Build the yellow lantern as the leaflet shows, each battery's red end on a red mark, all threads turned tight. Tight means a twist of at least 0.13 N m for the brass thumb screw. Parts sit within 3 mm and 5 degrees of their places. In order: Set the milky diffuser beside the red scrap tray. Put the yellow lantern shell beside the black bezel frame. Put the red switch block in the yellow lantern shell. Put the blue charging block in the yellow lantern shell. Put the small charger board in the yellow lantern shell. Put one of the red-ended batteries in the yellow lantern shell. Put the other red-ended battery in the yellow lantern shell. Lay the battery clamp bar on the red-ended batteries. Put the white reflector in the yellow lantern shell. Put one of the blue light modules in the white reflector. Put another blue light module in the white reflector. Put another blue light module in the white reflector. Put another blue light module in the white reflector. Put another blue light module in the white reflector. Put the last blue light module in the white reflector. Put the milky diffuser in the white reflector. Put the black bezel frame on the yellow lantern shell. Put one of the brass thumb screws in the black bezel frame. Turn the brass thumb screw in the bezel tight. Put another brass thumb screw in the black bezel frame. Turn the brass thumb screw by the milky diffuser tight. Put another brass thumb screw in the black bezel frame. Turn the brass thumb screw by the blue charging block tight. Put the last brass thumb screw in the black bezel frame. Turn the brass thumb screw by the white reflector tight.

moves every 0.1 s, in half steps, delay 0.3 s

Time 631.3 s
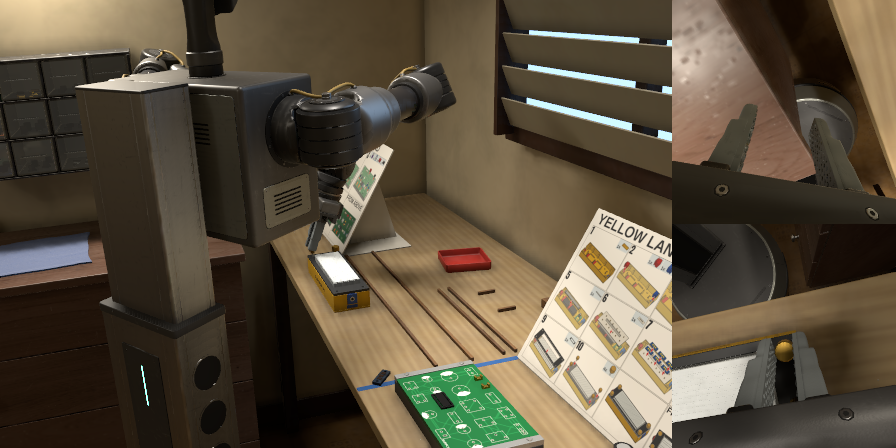C519 R476645633466594490473500596017e544552606 L429637670500600500590500456047e383542698

hold
R500500500
hold
hold
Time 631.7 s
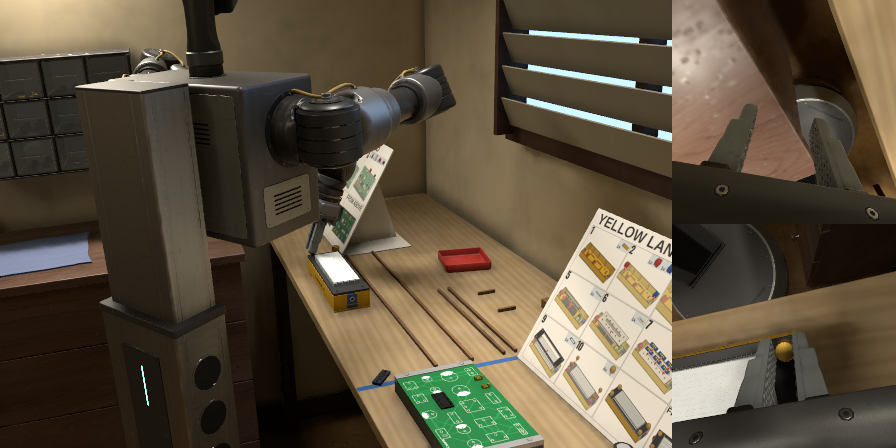C519 R476646633466594490473500596016e544553606 L429636670500600500590500456047e383542698

hold
hold
hold
R500500500500500500510
R500500500500500500508
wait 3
R502500499505492497500
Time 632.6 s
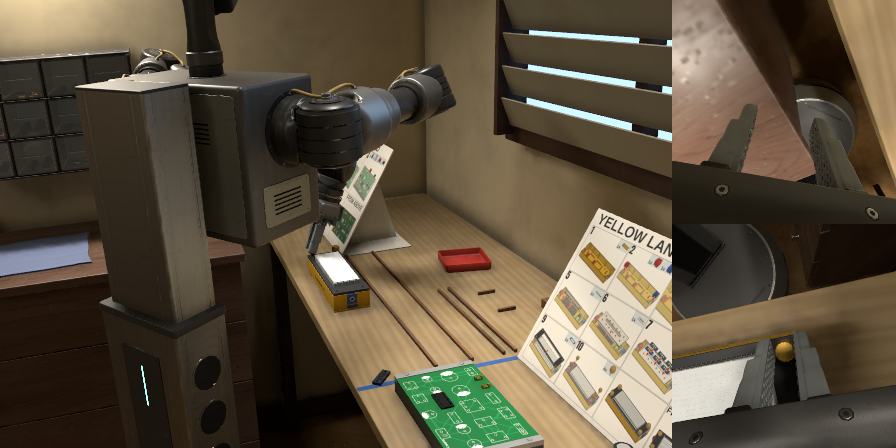C519 R476646633466594490473500596026e544553606 L429637670500600500590500456047e383542698

R502500499509480492500
R502500499514470488500
R500500500514466485500
R501500502516464484500
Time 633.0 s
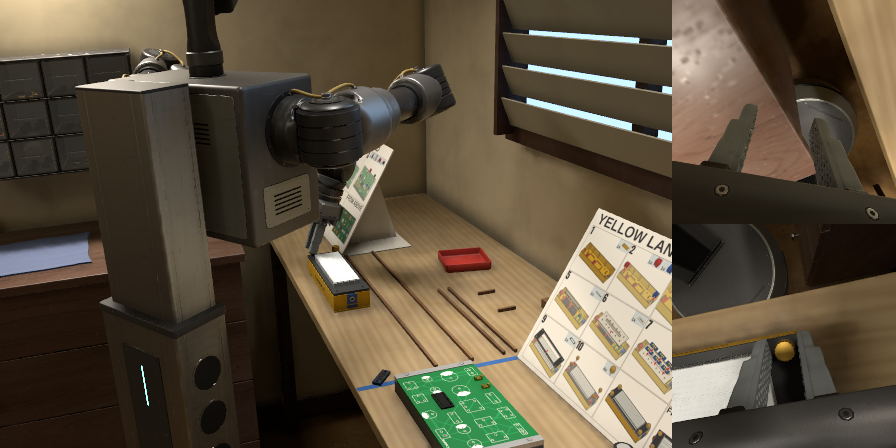C519 R477646633468594491468498595024e543551606 L429637670500600500590500456047e383542698

R503500501513464484500
R503502501513464484500
R502502499511464485500
R503500501510464483500
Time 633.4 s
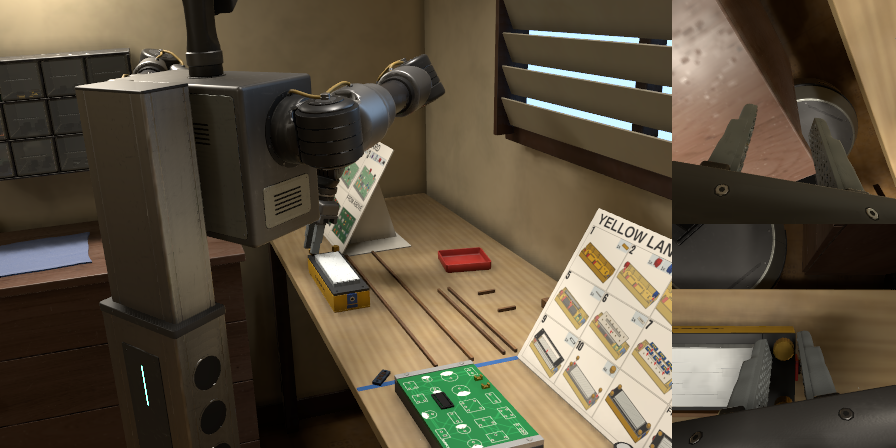C519 R477647633478597494450494586024e538548609 L429637670500600500590500456047e383542698

R502500499508464483500
R501500502508462483500
R502502499508462483476
R503500501505472487500
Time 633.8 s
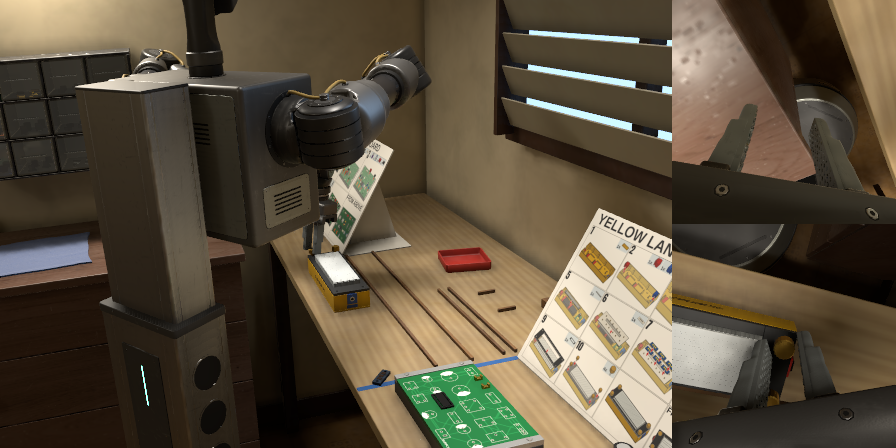C519 R477647633489599497431495572024e531544611 L429637670500600500590500456047e383542698

hold
R500500500501496497500
hold
R500500500500530500500
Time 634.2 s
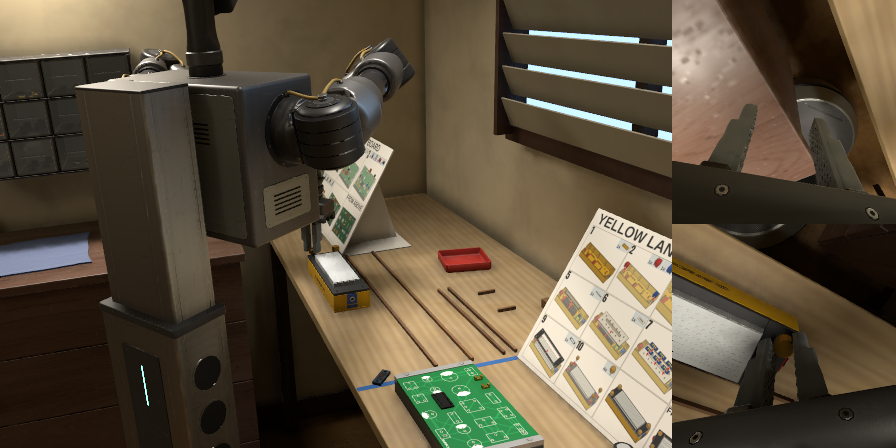C519 R478647634500600500417500555017e523540614 L429637670500600500590500456047e383542698

R500500500500576500500
R500500500500614500500
R500500500500630500500
R500500500500632500500
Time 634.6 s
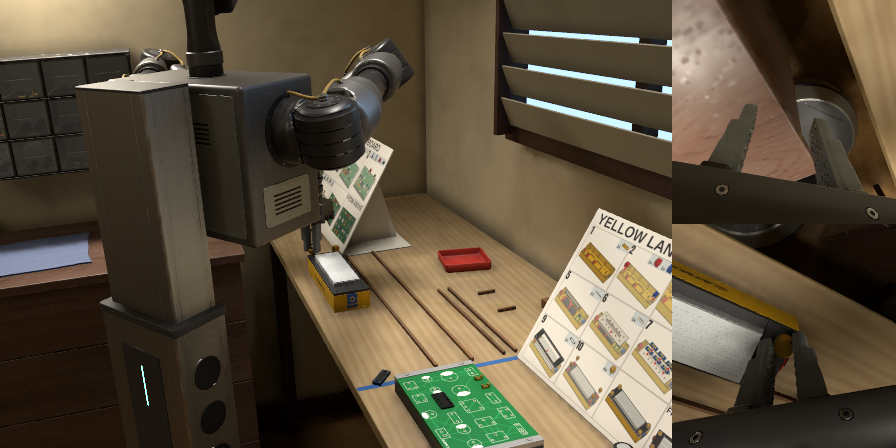C519 R478647634500600500423500563017e523540614 L429637670500600500590500456047e383542698

R500500500500634500500
R500500500500634500500
R500500500500634500500e511528498
R500500500500634500500
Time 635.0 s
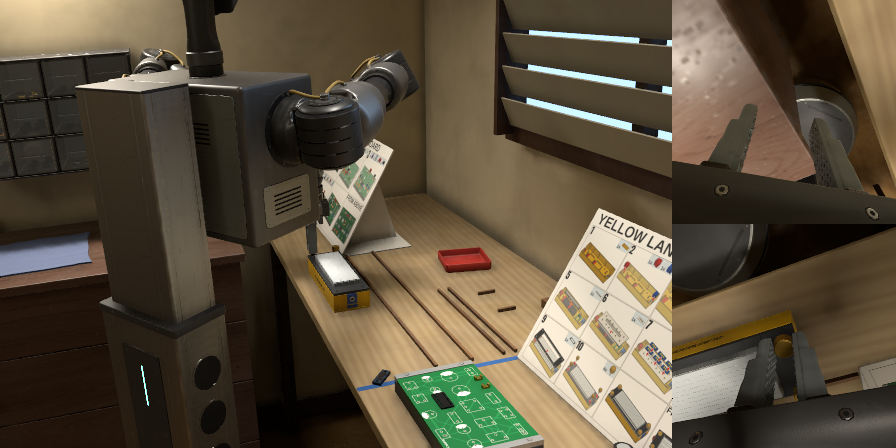C519 R478647634500600500504500600017e526547614 L429637670500600500590500456047e383542698

R499500498500634500500
R499500498501634502500e512526497
R499500498501632502500e504502499
R499500498500634500500
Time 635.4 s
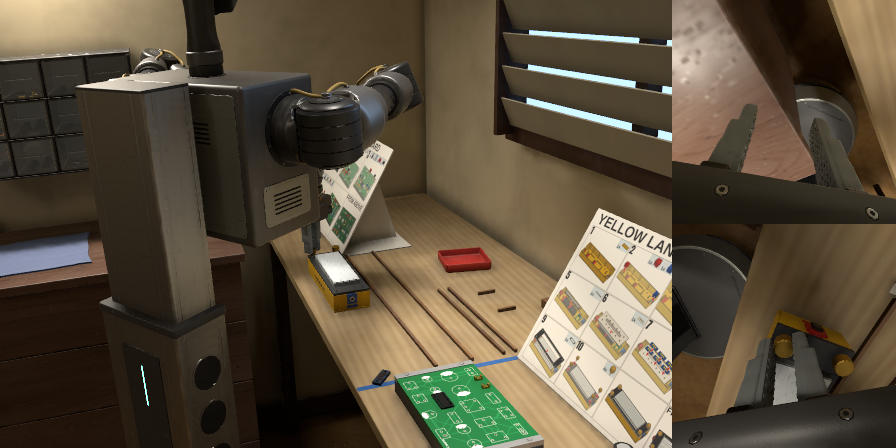C519 R478647634500600500572500569017e528551613 L429637670500600500590500456047e383542698

R499500498498634501500e500496500
R499500498498634501500e501498502
R499500498498632501500
R499500498500634500500e501500502
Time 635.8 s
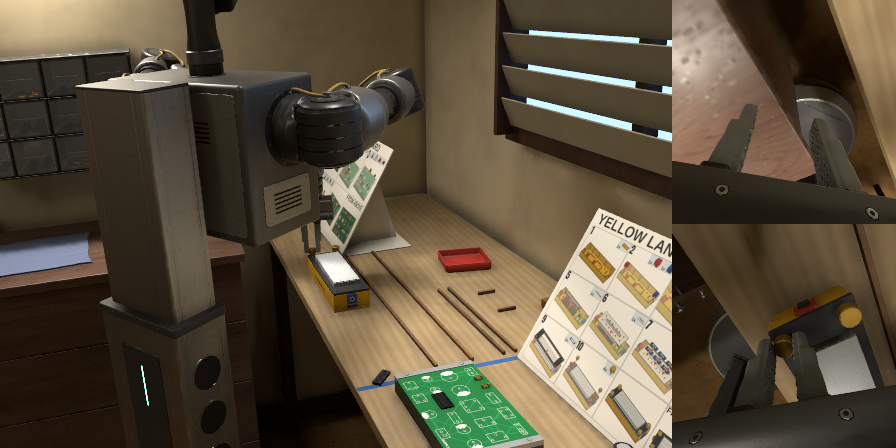C519 R478647634500600500600500491017e529553613 L429636670500600500590500456047e383542699

R499500498500636500500e500502500
R499500498500634500500e500498500 Le500502500
R500500500498634501500e503500501
R500500500498632501500e503504498
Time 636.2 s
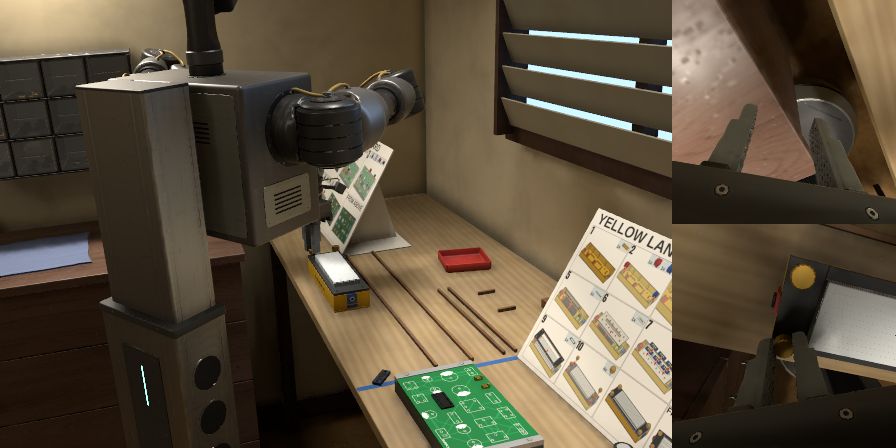C519 R478647634500600500549500413017e529554613 L429637670500600500590500456047e382543698

R500500500500634500500e498494501
R500500500500634500500e500498500
R500500500500634500500e500498500
R500500500500634500500e501498502
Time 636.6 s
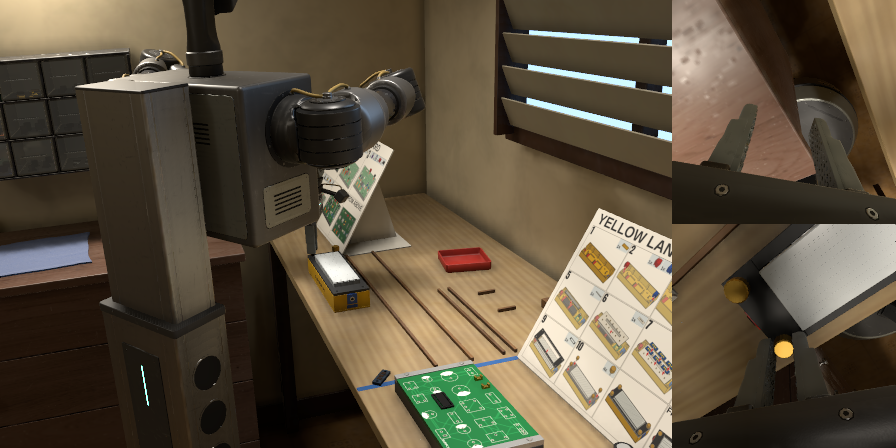C519 R478647634500600500476500403017e529554613 L429637670500600500590500456047e382543699

R500500500500634500500
R500500500500604500500
R500500500500558500500
hold
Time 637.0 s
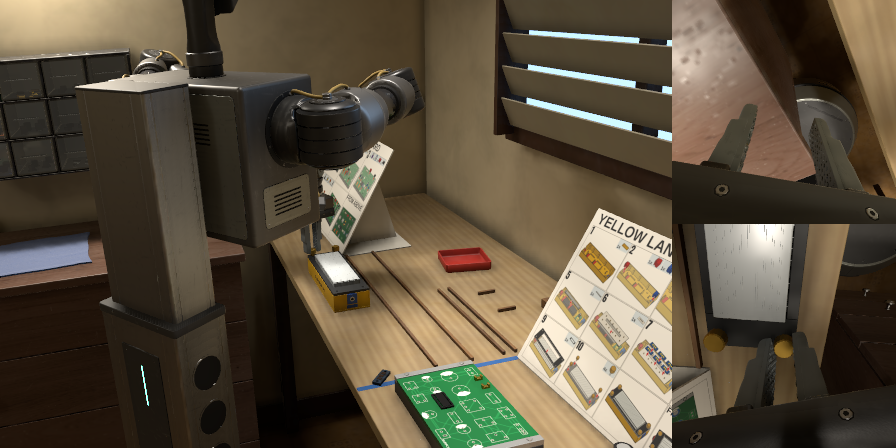C519 R478647634500600500406500465017e529554613 L429636670500600500590500456047e382543698

hold
hold
R500500500500500500510
R500500500500500500507
